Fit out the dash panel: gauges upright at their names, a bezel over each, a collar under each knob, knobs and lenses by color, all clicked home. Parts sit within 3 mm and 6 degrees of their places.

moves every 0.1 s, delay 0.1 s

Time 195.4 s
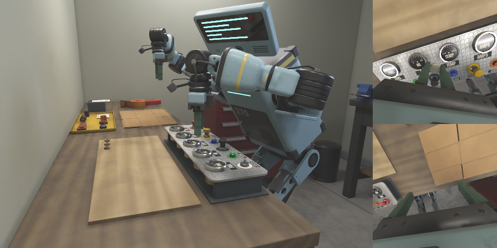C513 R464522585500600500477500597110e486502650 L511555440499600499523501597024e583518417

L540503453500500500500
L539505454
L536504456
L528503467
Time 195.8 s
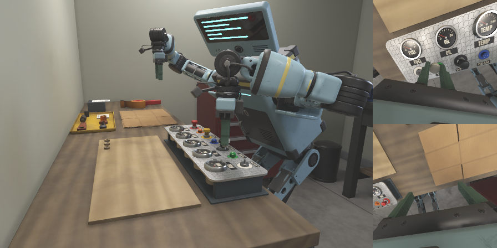C513 R464522585500600500477500597110e487502650 L529557419499600500523500597024e603522413

L518503479
L508503490
L502502497
hold
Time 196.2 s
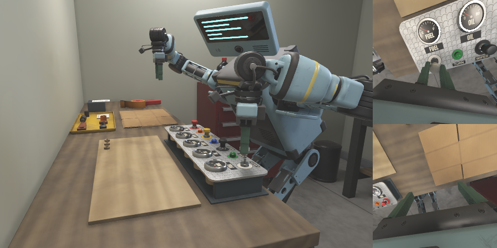C513 R464522585500600500477500597110e487502650 L538558408500600499523501597024e612524413

hold
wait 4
L500501500
hold
L500500500
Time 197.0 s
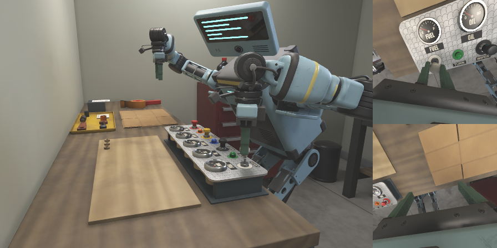C513 R464522585500600500477500597110e487502650 L538558408500600499523501597024e612524413

hold
L500500500
L501502500
L502505500
L502507500
L500508500
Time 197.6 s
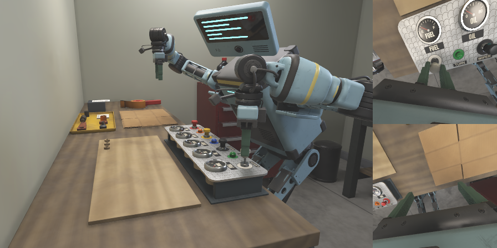C513 R464522585500600500477500597110e487502650 L539560408500600499523501597024e613524413

L500510500
L500511500
L500512500
L500514500
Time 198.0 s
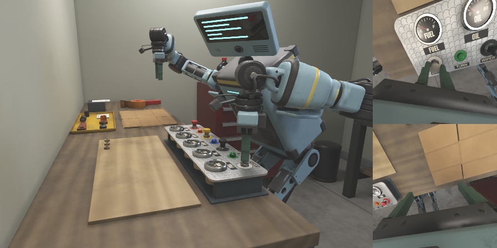C513 R464522585500600500477500597110e487502650 L539563408499600499523501597024e613525413

L500515500
L500515500
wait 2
L500508500e501498500
L500502500
L500500500
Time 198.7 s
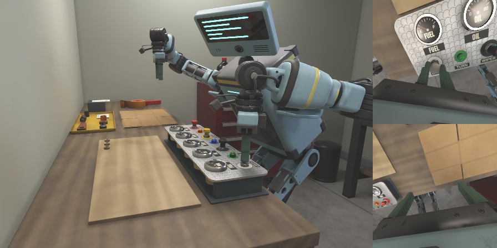C513 R464522585500600500477500597110e487502650 L539563408499600499523501597024e614525413

L500499500
hold
hold
L500499500500500500511
hold
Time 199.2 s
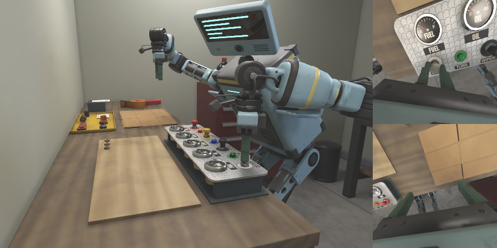C513 R464522585500600500477500597110e487502651 L539563408500600499523501597024e614525413

hold
hold
L500493500
L500480500
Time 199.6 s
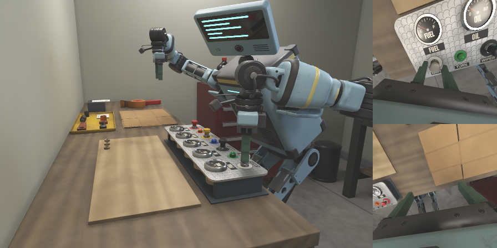C513 R464522585500600500477500597110e487502651 L539563408500600499523501597035e614525413

L498467499
L496457499
L492455498500500499540e480483502
L485460496500500499540e476478504
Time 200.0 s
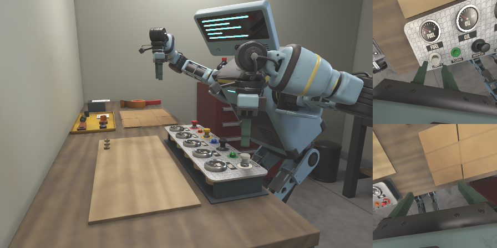C513 R464522585500600500477500597110e487502651 L538550408499600499523501597035e610521413

L482470495500500500537e478478505
L485481495
L491492497
hold
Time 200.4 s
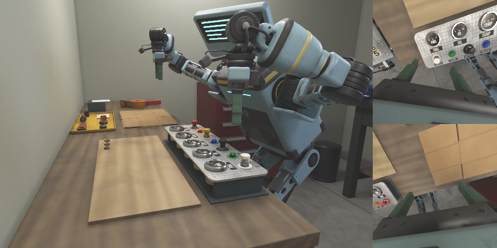C513 R464522585500600500477500597110e486502650 L531536406500600500523500597080e601513414

L499500500
hold
hold
hold
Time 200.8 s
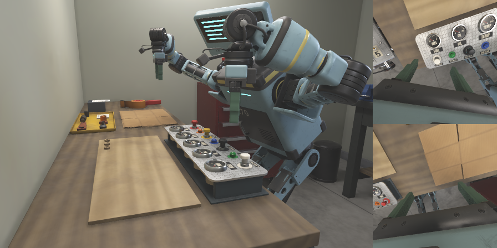C513 R464522585500600500477500597110e487502650 L530535406500600499523501597080e599512415

hold
hold
hold
hold
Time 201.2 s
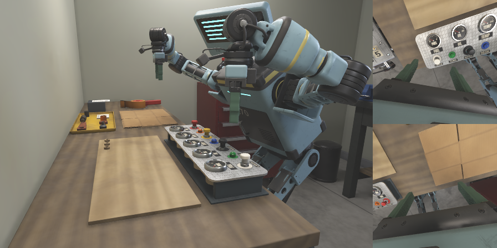C513 R464522585500600500477500597110e487502650 L530535406500600499523501597080e599512415

done
